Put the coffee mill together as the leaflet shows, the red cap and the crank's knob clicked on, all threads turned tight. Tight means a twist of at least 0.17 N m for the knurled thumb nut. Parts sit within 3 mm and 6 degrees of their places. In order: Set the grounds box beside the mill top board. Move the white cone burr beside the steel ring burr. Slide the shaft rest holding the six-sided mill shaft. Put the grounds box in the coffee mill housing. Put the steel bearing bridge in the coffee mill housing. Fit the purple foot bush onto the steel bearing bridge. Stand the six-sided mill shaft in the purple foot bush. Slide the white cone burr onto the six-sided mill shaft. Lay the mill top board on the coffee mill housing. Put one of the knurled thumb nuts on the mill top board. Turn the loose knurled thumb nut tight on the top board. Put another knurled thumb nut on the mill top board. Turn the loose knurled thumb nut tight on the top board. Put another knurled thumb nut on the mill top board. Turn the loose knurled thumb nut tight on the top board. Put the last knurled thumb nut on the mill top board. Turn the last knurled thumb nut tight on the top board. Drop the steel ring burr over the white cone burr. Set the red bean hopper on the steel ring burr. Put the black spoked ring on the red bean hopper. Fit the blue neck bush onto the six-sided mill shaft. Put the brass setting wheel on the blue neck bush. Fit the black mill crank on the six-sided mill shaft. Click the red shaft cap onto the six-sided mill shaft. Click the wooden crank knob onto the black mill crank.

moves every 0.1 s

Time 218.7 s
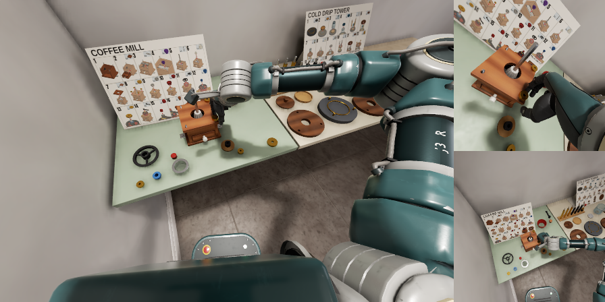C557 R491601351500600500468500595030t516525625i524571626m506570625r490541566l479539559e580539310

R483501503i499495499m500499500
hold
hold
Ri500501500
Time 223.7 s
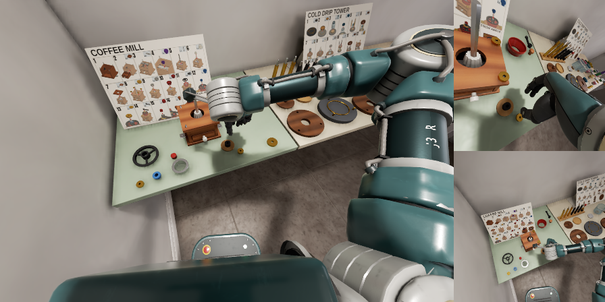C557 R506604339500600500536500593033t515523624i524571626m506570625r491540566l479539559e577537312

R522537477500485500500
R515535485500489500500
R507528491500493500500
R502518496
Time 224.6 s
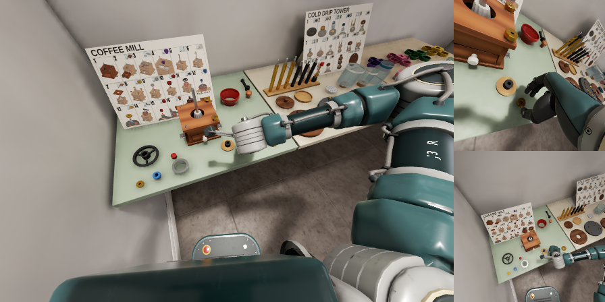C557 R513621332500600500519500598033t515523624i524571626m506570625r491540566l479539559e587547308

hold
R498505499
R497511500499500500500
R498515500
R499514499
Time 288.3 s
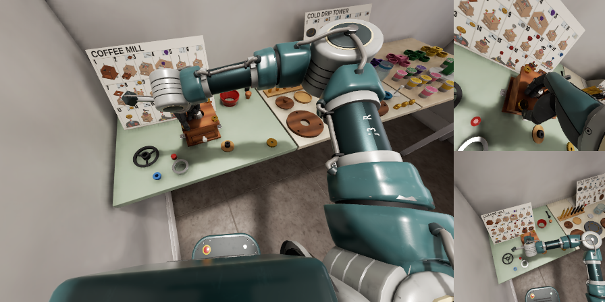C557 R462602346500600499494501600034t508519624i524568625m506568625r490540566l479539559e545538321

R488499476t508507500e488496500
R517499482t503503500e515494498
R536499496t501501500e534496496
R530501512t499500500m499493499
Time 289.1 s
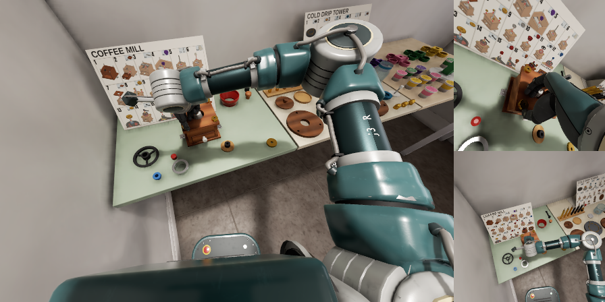C557 R462602346500600499494501600034t508519624i524569625m506568625r490540566l479539559e545538321

R502500489t508506500
R511501492t504505500
Rt501501500
R500500498
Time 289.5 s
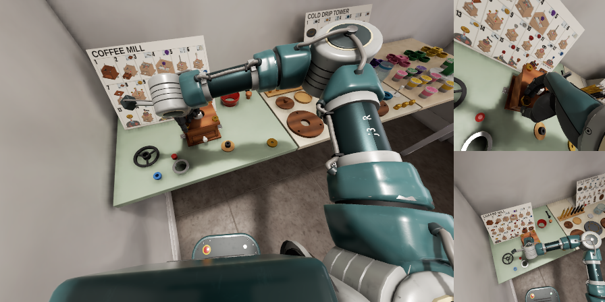C557 R463602343499600500494500600028t516526624i524568625m506568625r490540566l479539559e547538321

Rt499499500
hold
hold
R499500499t500503500i500497500m500498500
R498500498t500505500i500495500m500495500
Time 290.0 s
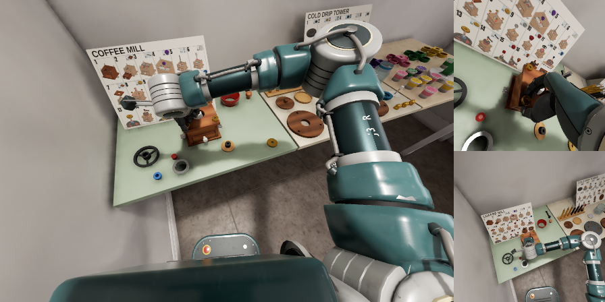C557 R463602343500600500494500600026t515526624i524567626m506567625r490540566l479539559e547538321

Rt500505500i500495500
Rt500505500i500494500m500495500
R499500499t500504500i500499500m500501500
Rt500501500i500498500m500499500
Rt501513496i499492497m500493497r500500499l500500499
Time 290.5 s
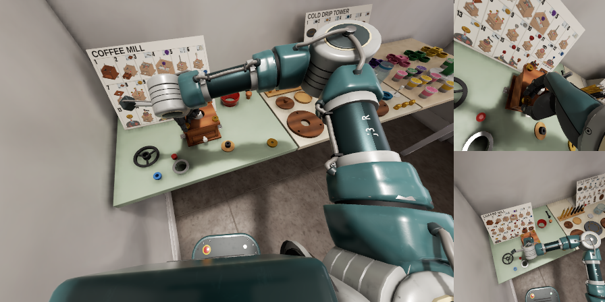C557 R463602343500600500494500600019t515530625i524564626m506565626r490540566l479539559e546538321

Rt502525490i498486495m499486494r500500497l501500497
R499500499500502500500i498486495
R499500499500513500500t502524491m499487495r500500497l501501497e486497500
R498499499500526500500t502524491i497487496r500500497l501501497
R498499500500533499500i497486495
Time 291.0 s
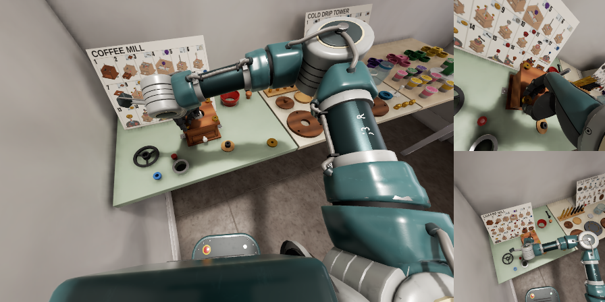C557 R463602343499600500511501599014t513533624i525561625m505563625r490540562l479540556e541537321

R498500500500534499500t505525490m500487495r500500497l500500498
R499499500500534499500t509529488i497486495m500485494r500501497l500500498
R500499500500534500500t512532486i496485494m500483492l500500498e470498497
R500499500500534500500t514533485i496485494m499481491r500501498l500501498e472502497
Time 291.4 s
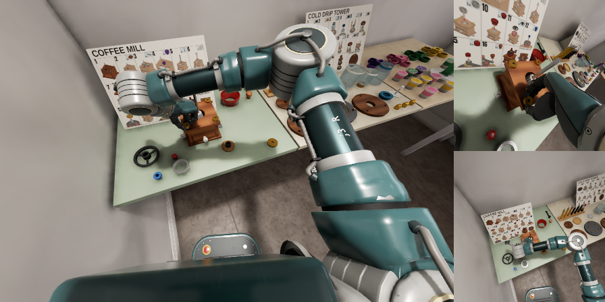C557 R462602343500600500556500583013t506533623i525558625m506564626r490541558l479540553e529538320

R501499499501532499500t517534484r500501498
R502499498500521500500m499480490
Rt521534484r499501499l500501499
hold
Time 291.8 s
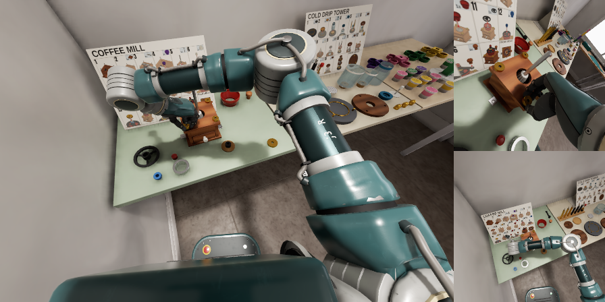C557 R463602343500600500578500562011t507534623i525561625m504559624r490542557l478541551e523541320

R498499501500500500500t519533484i496481492m501487494r500501499
Ri495479491m501489494r500501499
hold
Rt515526489i496484494m501491496
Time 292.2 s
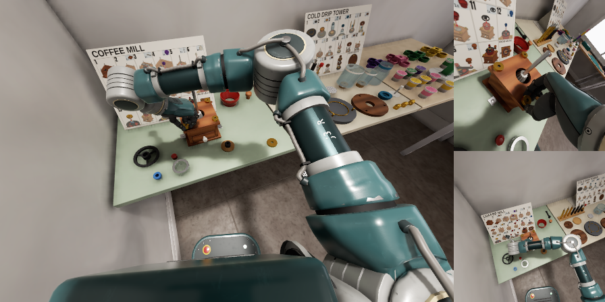C557 R463602343501600500578499562012t508534623i523562626m505559624r490543556l478542551e523541320

Rt506510498i500494498m500497499
R498498501t501500500i501500500m499500500
Rt500499500i501500500m499501500
R498496501t501499500i501501500m500502500
R498492500t501499500i501502500m500502500
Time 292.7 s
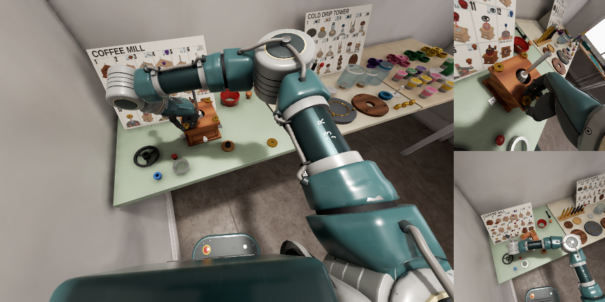C557 R463602343501600500578500562017t507531624i524563626m504561625r490543556l478542551e523541320

R498488500t503495500i501505500m501505500r500499502l500499501
R499487500t506491500i500507500m501510500r500497503
R500489499t505492500m502509500r500498506l501498505
R500493499t504496501i499503500m502504501r500499504l501499504
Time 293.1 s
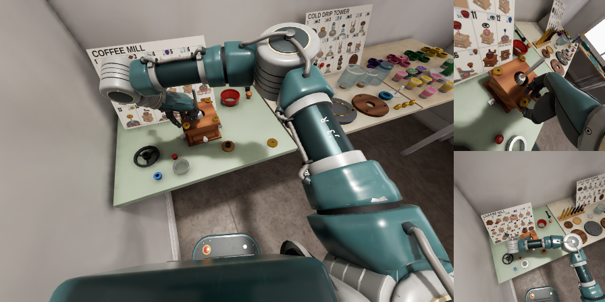C557 R463597343500600500578500562032t512523624i525570626m505571625r490540559l478540553e523538320

Rr500500503l501498504
Rr500500502l500500504
Rt501500500r500500502l500500504
Rr500500502l500500501
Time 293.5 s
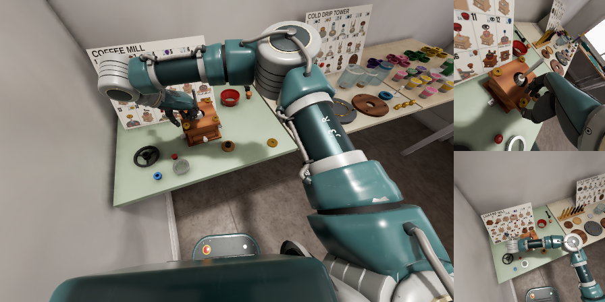C557 R463596343500600500578500562033t514523625i524571626m506571626r490540563l478539558e523538320

Rt501497501i499505501m500496498
Rt500486502i497517502m499483486r500500502
Rt500474501i494527500m499476469l501500500
Rt500471498i493528497m500479456l501500501
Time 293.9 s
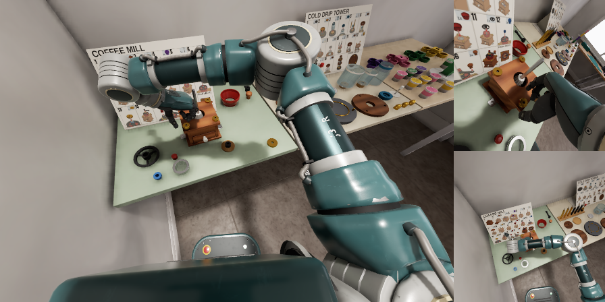C557 R463596343500600500578500562046t514509627i521587628m505553610r490540565l479539558e523538320

Rt501479497i494518496r500500501
Rl500500501
Rm500499494
Rm500500496
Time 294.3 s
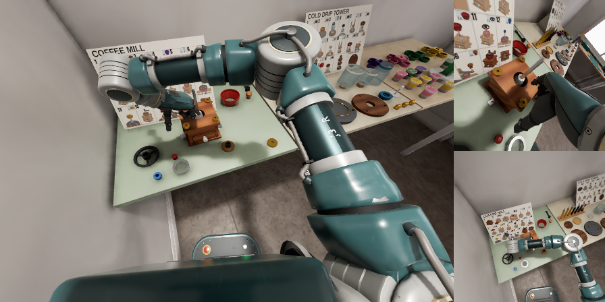C557 R463596343500600500578500562070t515489623i515605624m506543577r490540566l479539559e523538320

R499499497500499500500t500506501i500498501
R498496490501492501500t500512501i500492501
R496492481503483502500t500515501i500489501e512486499
R497491474504475504500i500488500e519483499
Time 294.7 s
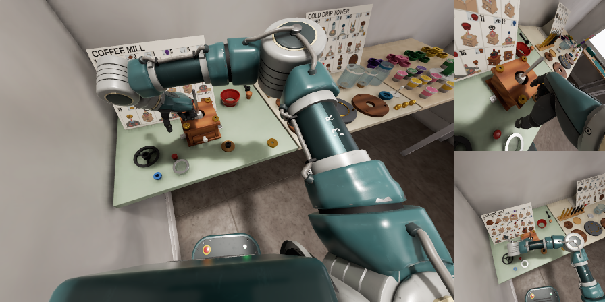C557 R462595340499600502570500571056t516500624i515597625m506543574r490540566l479539559e526536319

R497493470504469505500i499494500e526486500
R498499471503466506500t500502500i500497500
R499504473502466506500i500498500
R499510476501466507500t499500500
